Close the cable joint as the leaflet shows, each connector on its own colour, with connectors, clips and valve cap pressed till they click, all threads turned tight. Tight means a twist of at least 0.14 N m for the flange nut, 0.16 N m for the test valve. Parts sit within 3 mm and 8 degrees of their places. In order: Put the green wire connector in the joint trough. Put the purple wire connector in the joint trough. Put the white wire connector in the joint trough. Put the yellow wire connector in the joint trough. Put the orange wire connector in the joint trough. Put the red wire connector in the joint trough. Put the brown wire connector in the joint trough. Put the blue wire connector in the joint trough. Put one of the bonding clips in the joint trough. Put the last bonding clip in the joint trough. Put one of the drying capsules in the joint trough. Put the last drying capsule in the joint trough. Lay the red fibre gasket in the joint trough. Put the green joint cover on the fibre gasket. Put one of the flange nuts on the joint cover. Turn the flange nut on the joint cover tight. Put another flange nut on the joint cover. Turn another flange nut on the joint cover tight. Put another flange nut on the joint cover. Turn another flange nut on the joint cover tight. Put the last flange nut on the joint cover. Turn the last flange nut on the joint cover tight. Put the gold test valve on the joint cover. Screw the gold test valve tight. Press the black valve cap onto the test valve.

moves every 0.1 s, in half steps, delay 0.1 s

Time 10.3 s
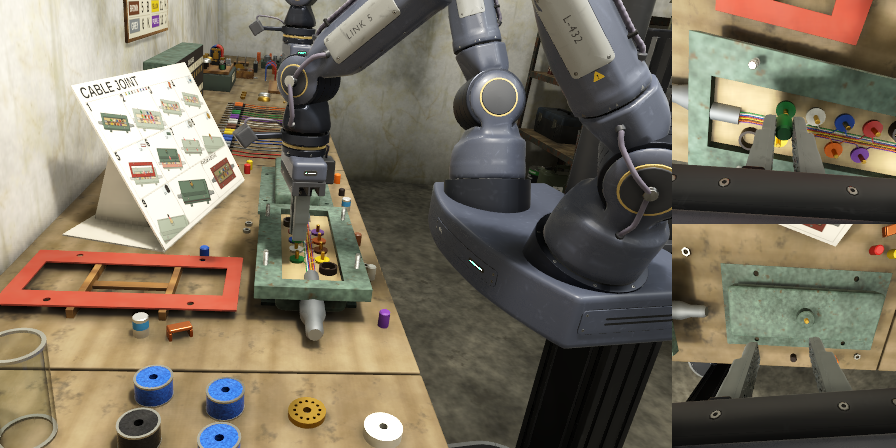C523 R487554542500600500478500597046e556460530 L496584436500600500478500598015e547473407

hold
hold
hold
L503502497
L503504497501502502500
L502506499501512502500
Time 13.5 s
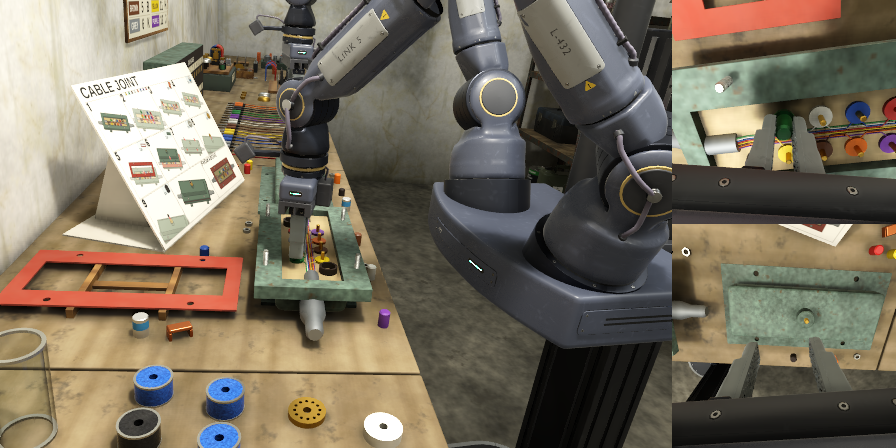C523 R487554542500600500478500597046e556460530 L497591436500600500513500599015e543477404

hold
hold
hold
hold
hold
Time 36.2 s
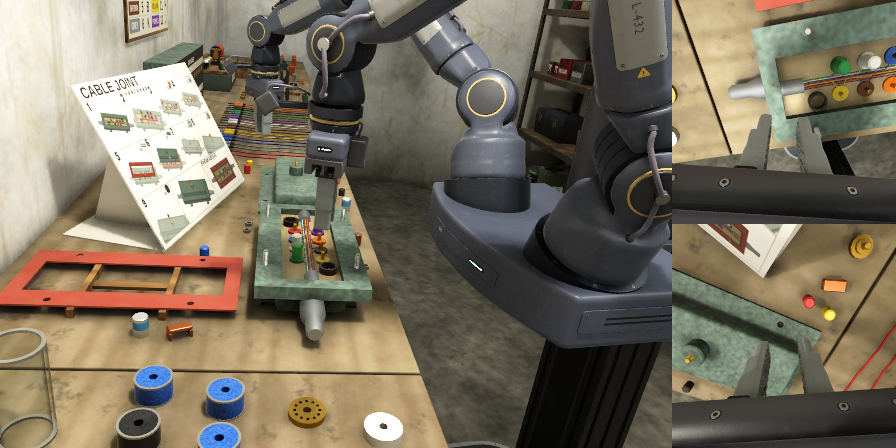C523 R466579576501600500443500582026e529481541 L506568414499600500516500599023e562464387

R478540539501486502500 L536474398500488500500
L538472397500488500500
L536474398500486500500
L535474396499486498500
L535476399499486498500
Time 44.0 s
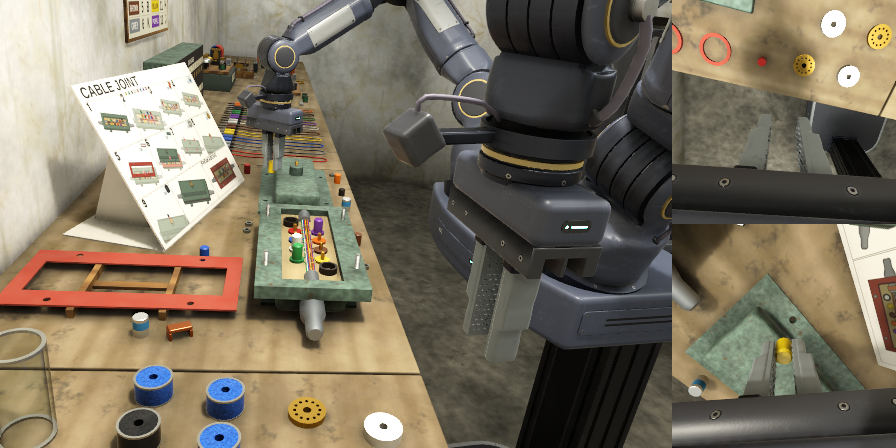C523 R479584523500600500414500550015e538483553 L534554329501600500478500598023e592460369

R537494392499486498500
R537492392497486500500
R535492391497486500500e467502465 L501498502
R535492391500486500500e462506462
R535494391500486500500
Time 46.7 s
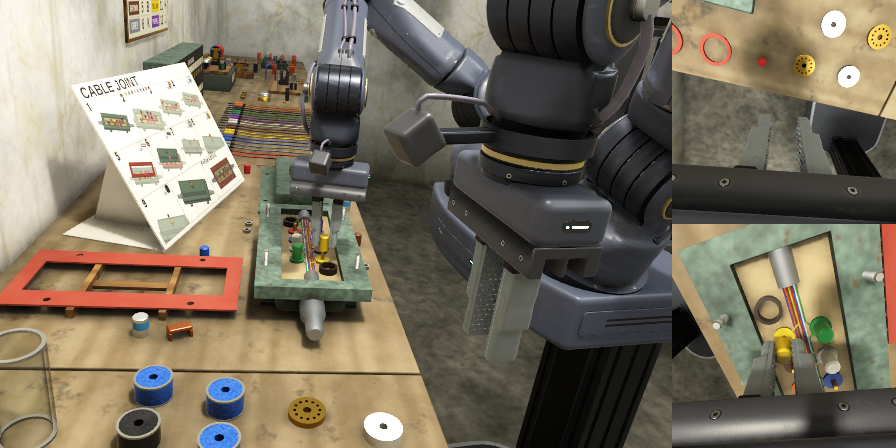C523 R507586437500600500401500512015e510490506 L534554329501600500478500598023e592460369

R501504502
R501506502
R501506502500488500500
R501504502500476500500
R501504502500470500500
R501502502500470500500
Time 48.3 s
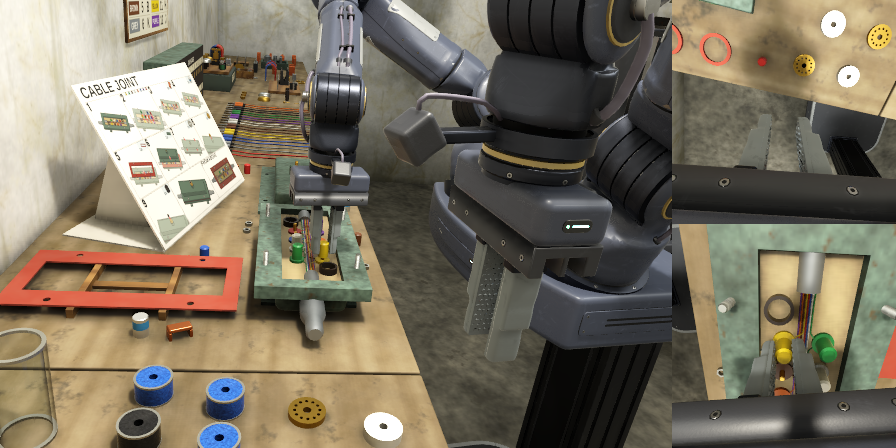C523 R506589437500600500402500478015e507494506 L535554329501600500478500598023e592460369

R501526502
R501530502
hold
hold
R501518502
R501508502
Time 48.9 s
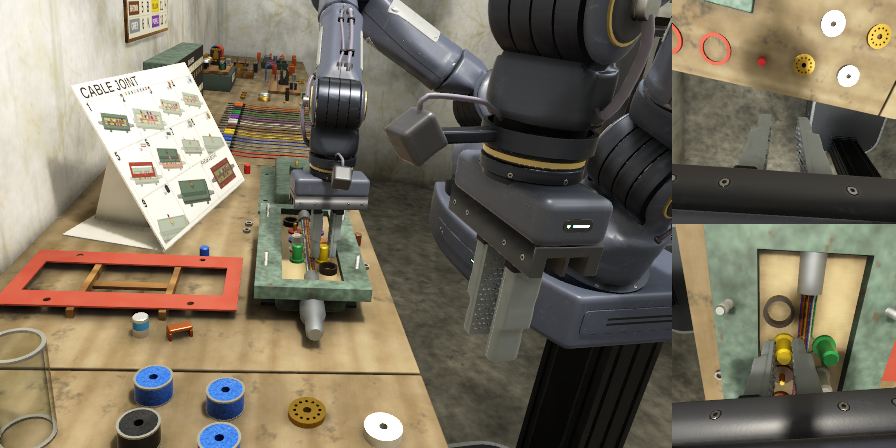C523 R506591437499600500403500478015e507495506 L535554330500600500478500598023e592460369

R501500502
R501496502
R501494502
hold
hold
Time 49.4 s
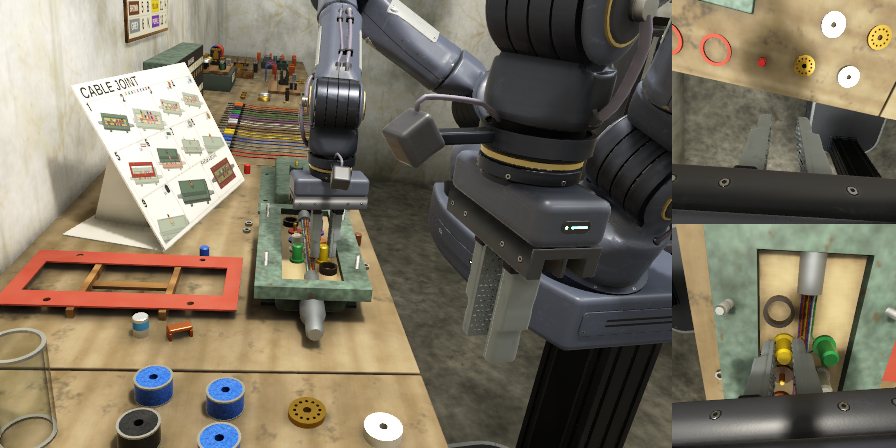C523 R506591437500600500402500478015e507494506 L534554329501600500478500598023e592460369

R503494500498500501510
R503494500498500501508
hold
hold
hold
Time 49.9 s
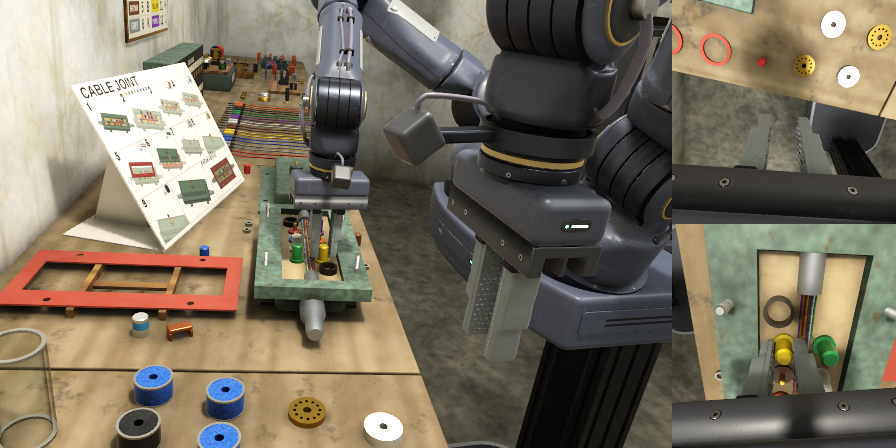C523 R507590437500600500402499478022e507494506 L534554329501600500478500598023e592460369

hold
hold
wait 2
R501484504
R501468507
R504462526500506500500
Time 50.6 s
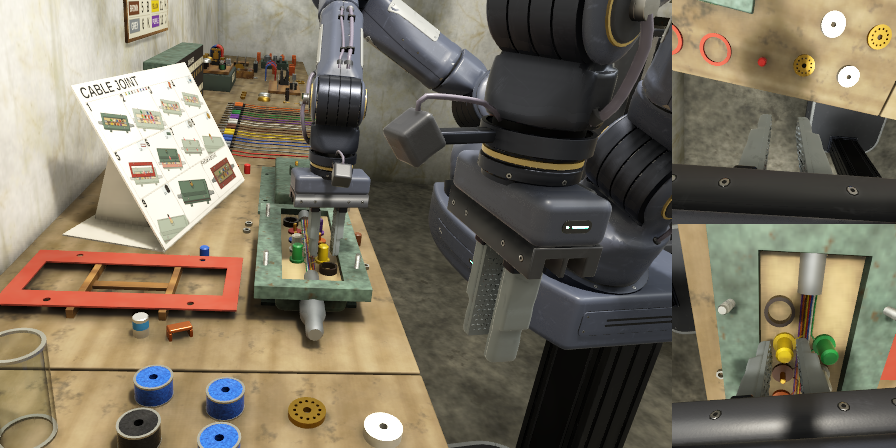C523 R507589437500600500402500478023e508493506 L534554329501600500478500598023e592460369

R506468550500514500503e520476548
R505478580500524500500
R508486604500530500500
R509492616500532500500
R511496617502534499500
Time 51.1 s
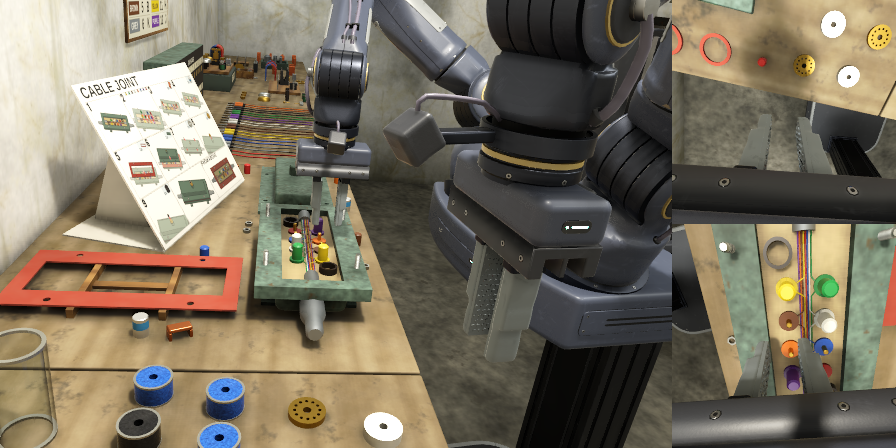C523 R507582452499600500400499493026e515485521 L534554329501600500478500598023e592460369

R511500617502534499500e568468576
R511504614500532500500e571472571
R509504616500534500500
R508504614500534500500
R508506614500532500500
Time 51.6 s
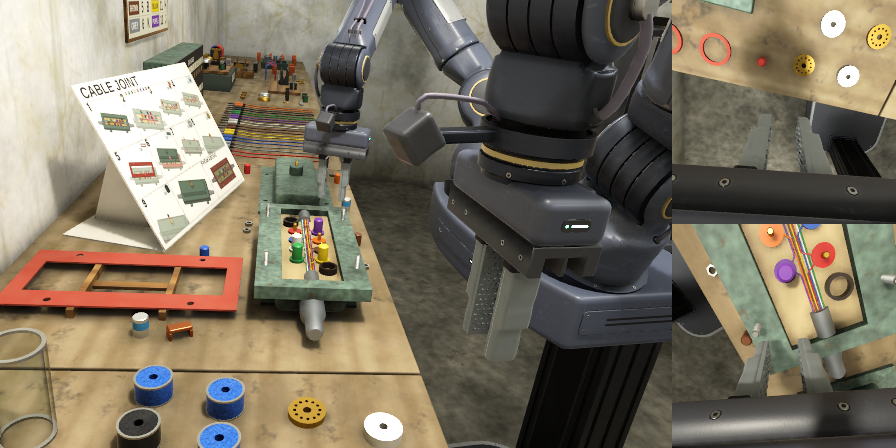C523 R510582483500600500403500524026e534475540 L534554329501600500478500598023e592460369

R509508616500532500500
R511508617502534499500
R510508613502534499500
R509508616500534500500
R509510616500534500500e544492512
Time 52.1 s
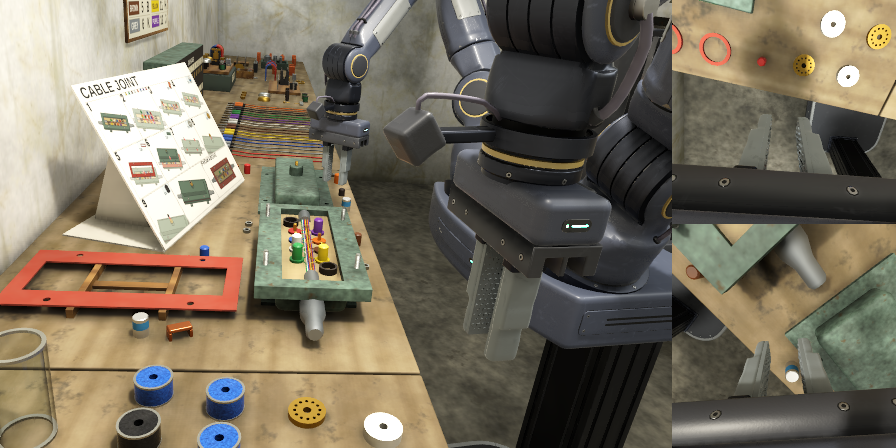C523 R512584513500600500415500552026e554468546 L534554329501600500478500598023e592460369

R508510614501532502500e533498514
R509512616503532500500e526502515
R509512616502534499500
R508514614500534500500
R510516613501532502500
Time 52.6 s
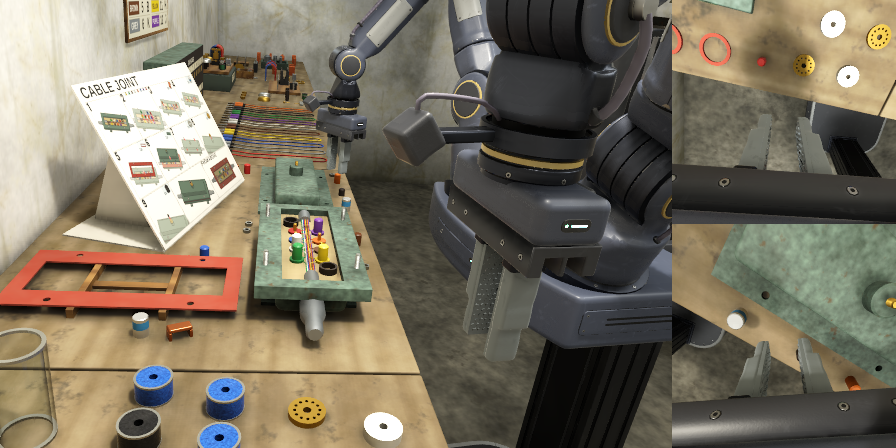C523 R513587543500600500434501575026e562468550 L534554329501600500478500598023e592460369

R511520612503532500500
R509522600502530499500
R508524583500524500500
R507524557500516500500
R504522536501510502500
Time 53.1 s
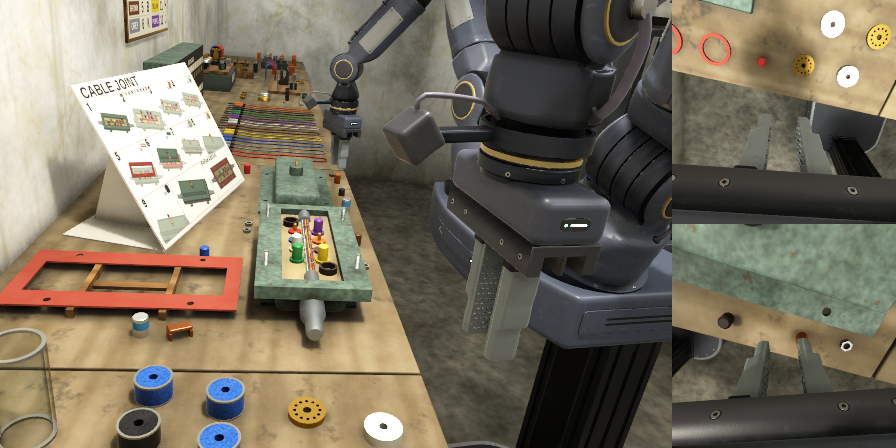C523 R515593570500600499457501590026e563474557 L534554330501600500478500598023e592460369

R503512516
hold
hold
hold
hold
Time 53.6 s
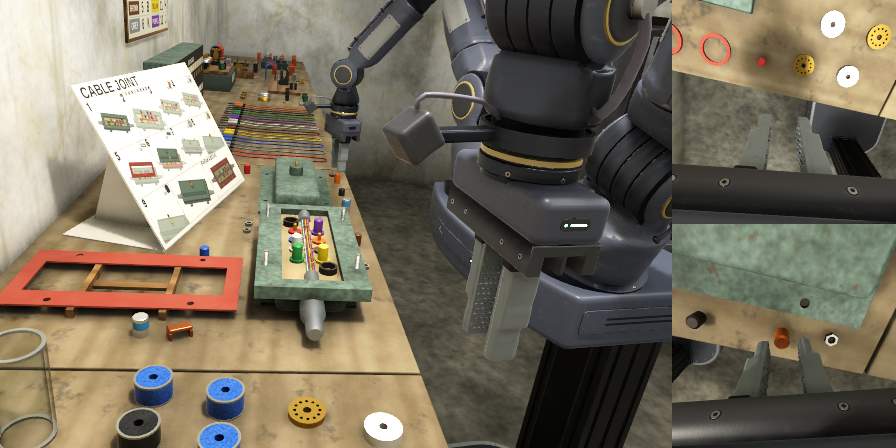C523 R516596575500600500461500592026e563476560 L534554330501600500478500598023e592460369

hold
R502500499
R502498496
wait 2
R503500500
hold
R503504500
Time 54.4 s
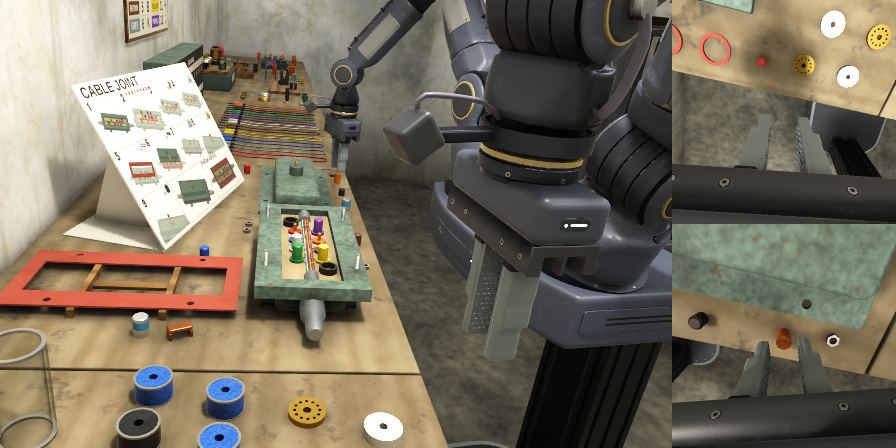C523 R516596574500600500461500592026e562476560 L534554330501600500478500598023e592460369

R503512500
R503522500
R503528500
R503526500e493520516
R503518500e496516514
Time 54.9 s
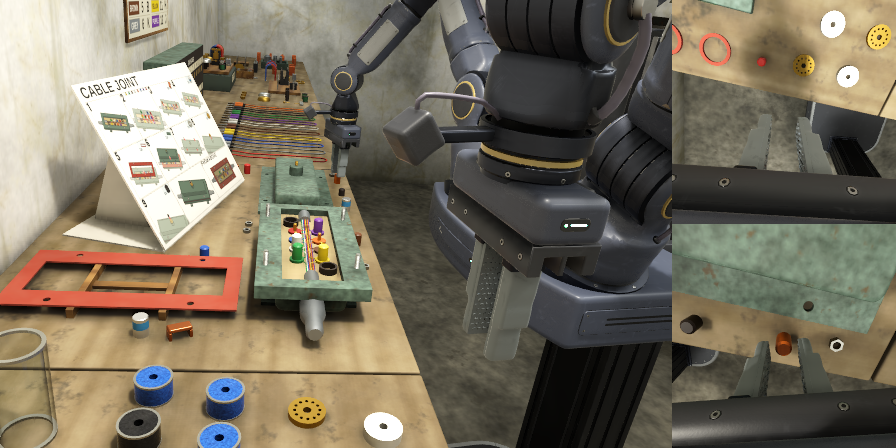C523 R516601574500600500461500592026e561479562 L534554330501600500478500598023e592460369

R503510500
R502504499
hold
hold
R503498500500500500481
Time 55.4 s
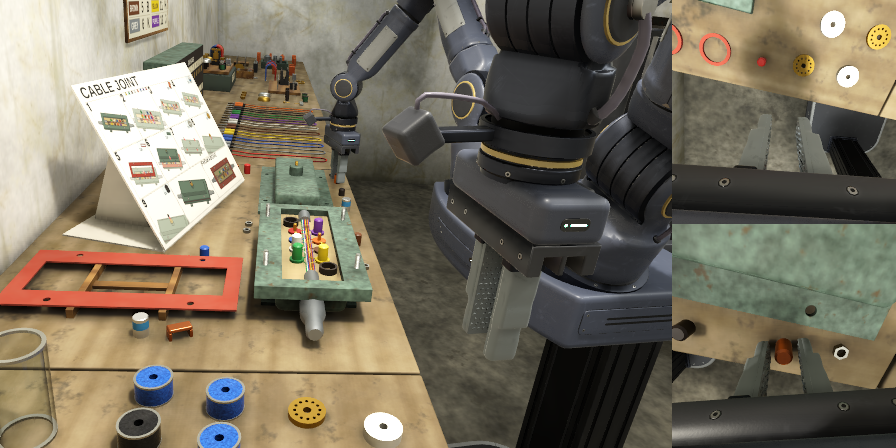C523 R516604574500600500461500592026e560481564 L534554330501600500478500598023e592460369

hold
hold
hold
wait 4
R502484496
R500472487
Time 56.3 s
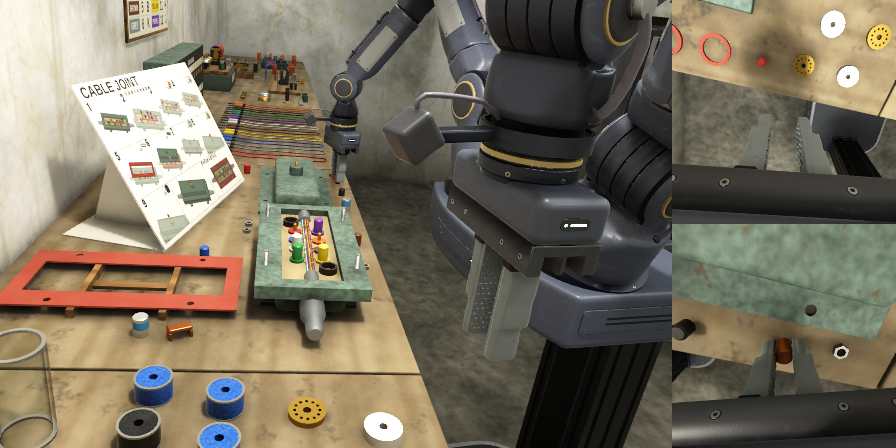C523 R516604574500600500461500592015e560481564 L534554330501600500478500598023e592460369

R499464462500502500500
R497466434
R494466413500502500500
R492470399
R493472393499502498500
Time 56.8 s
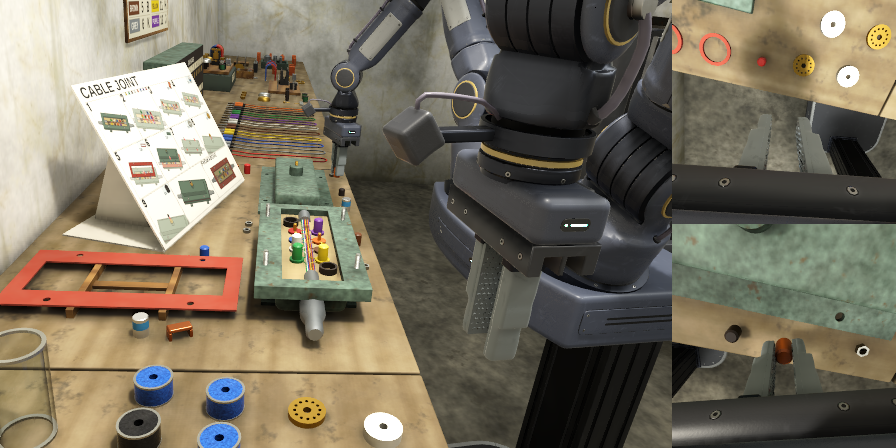C523 R515596562500600500462500593015e560473556 L534554330501600500478500598023e592460369

R493476393
R491478392498502501500e489486475
R493480393498502501500e487492479
R493480393500504500500
R491482394
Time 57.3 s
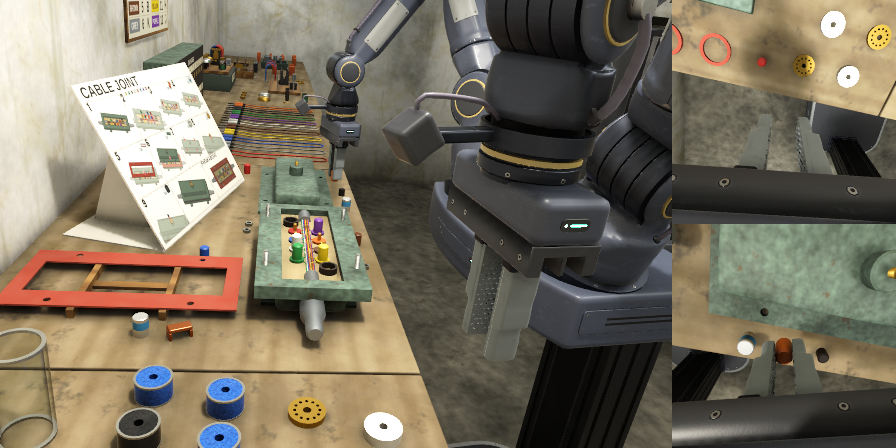C523 R512589534500600500464500593015e557468547 L534554330501600500478500598023e592460369

R493482393
R491482392497502500500
R491484392
R493486393497504500500
R491484394e444516474
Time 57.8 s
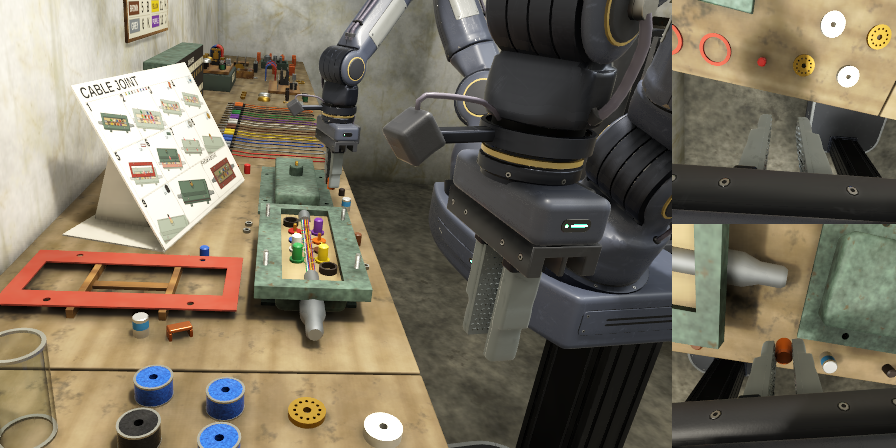C523 R510585505500600500465500594015e548468541 L534554329501600500478500598023e592460369

R491484392500502500500e439518468
R491486392500502500500e435520458
R492488389e437522448
R491492394498502501500e439522444
R492498399500504500500e441524437
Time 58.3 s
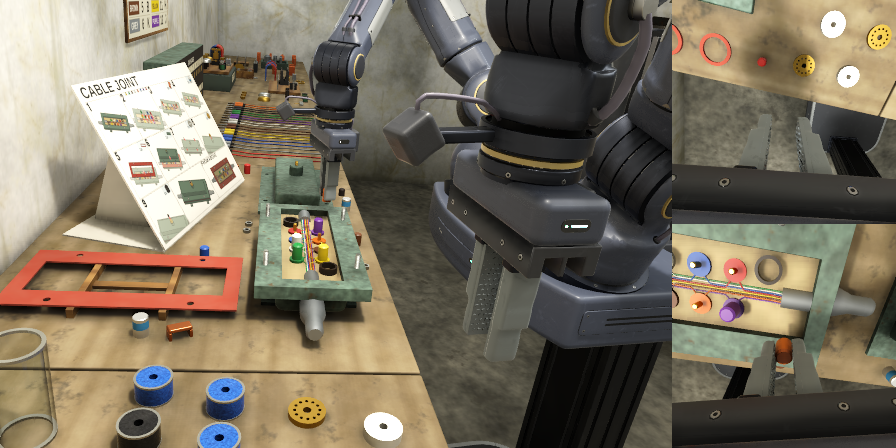C523 R507581476500600500467500595015e532473531 L534554329501600500478500598023e592460369

R494506410e447526438
R496516430
R496524459
R500526482
R500516497
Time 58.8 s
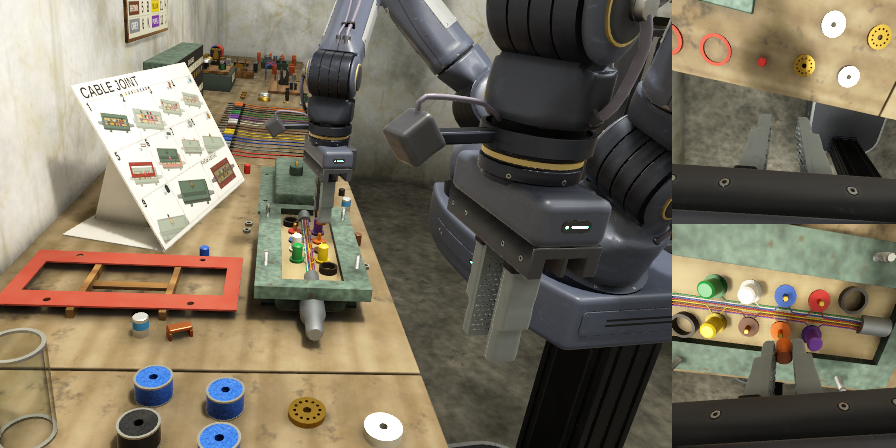C523 R505584455501600501469500595015e520479517 L534554329501600500478500598023e592460369

R501504502498500501500
hold
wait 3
R503500503
hold
hold
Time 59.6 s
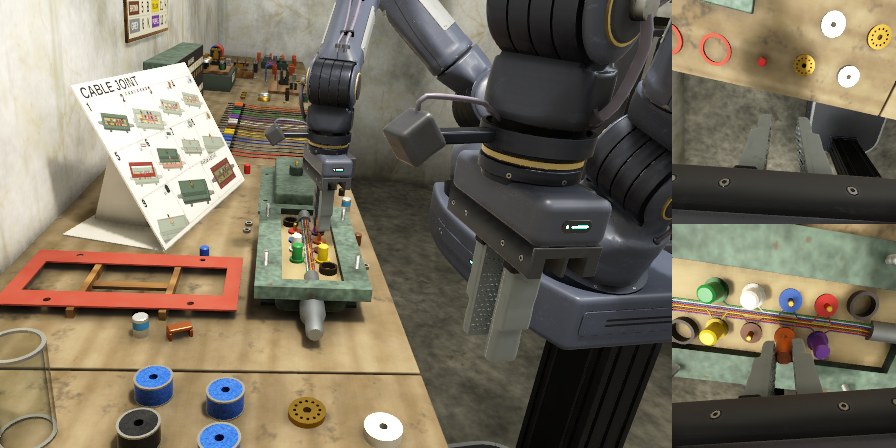C523 R505586455500600500469500595015e518480516 L534554329501600500478500598023e592460369

R500498503
hold
hold
R501502502
R501506502500498500500
R501506502500488500500
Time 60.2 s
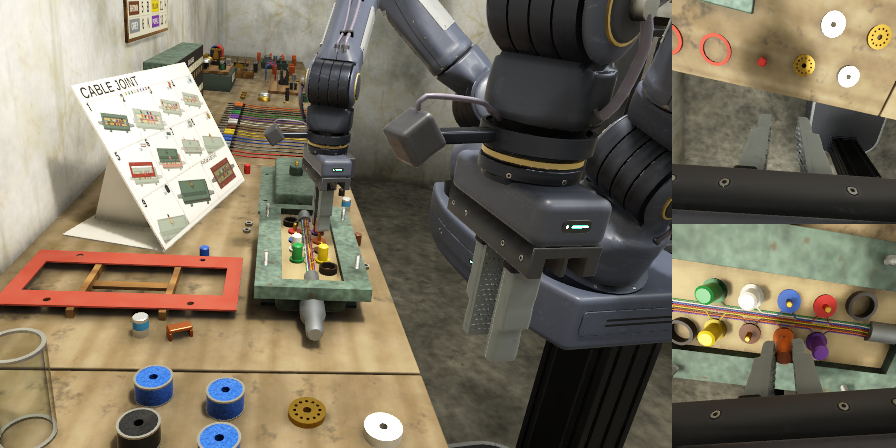C523 R505587455500600500469500595015e518480516 L534554329501600500478500598023e592460369

R501504502500478500500
R501502502500470500500
R501504502500468500500
R501504502500466500500
R501502502500470500500
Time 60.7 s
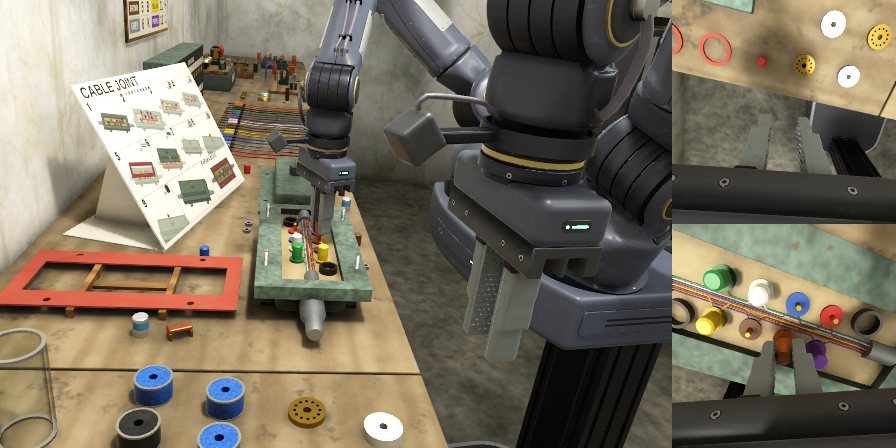C523 R505588455501600500448500586015e517482516 L534554329501600500478500598023e592460369

R501500502500480500500
hold
hold
R501508502
R501518502e489512499
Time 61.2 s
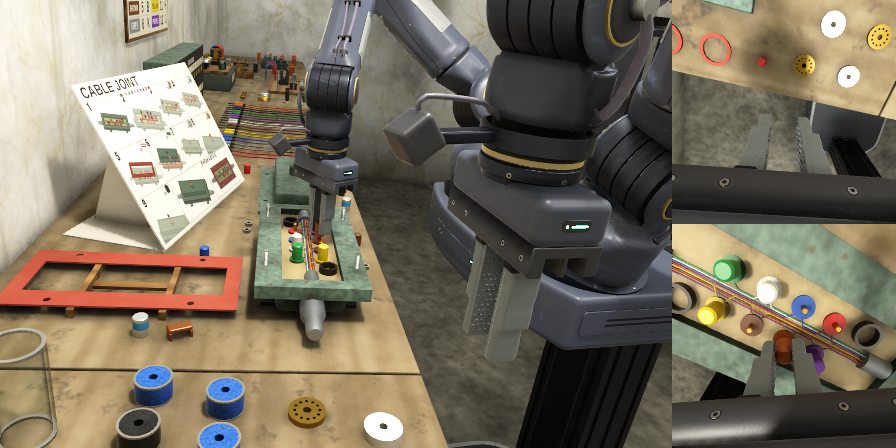C523 R505588455501600500438500579015e516483517 L534554329501600500478500598023e592460369

R501522502e486516496
R501524502e488514495
R501526502e486514493
R501530502
hold
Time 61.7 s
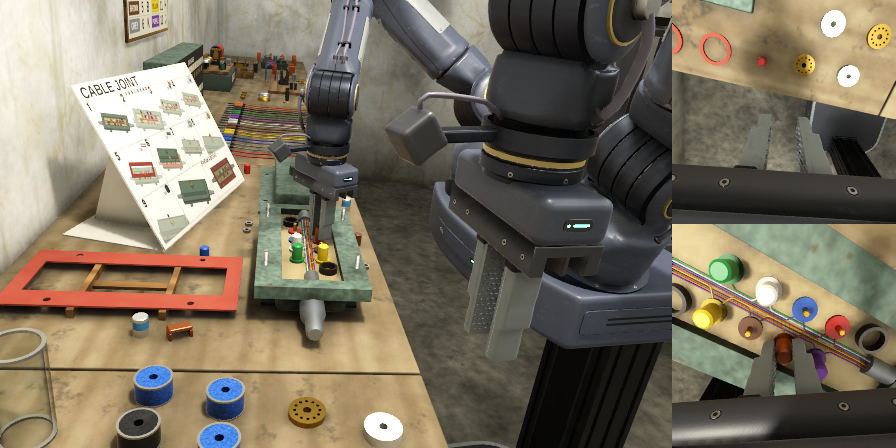C523 R505591455500600500438500579015e515485516 L535554329500600500478500598023e592460369

R501528502
R501518502
R501506502
R501500502
R501494502
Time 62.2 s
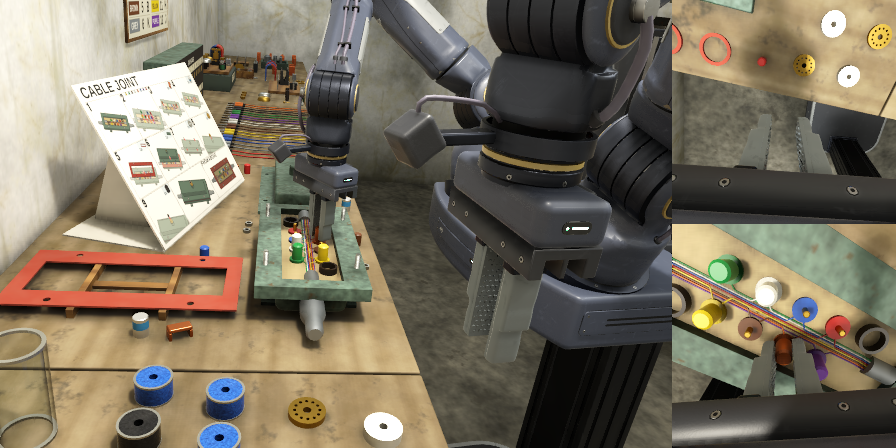C523 R505591455500600500438500579015e515485516 L534554329501600500478500598023e592460369

hold
hold
hold
hold
R501494502498500501510
R501494502498500501508
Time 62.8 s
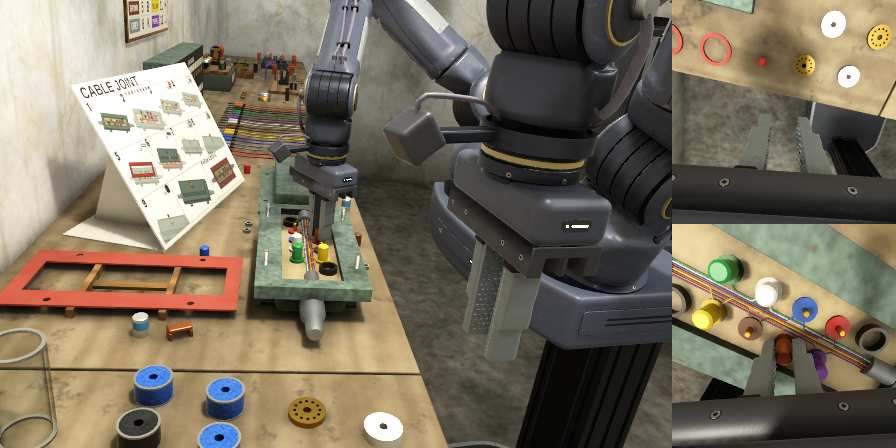C523 R505591455501600500439500579015e515484516 L534554329501600500478500598023e592460369

hold
hold
hold
hold
hold
hold
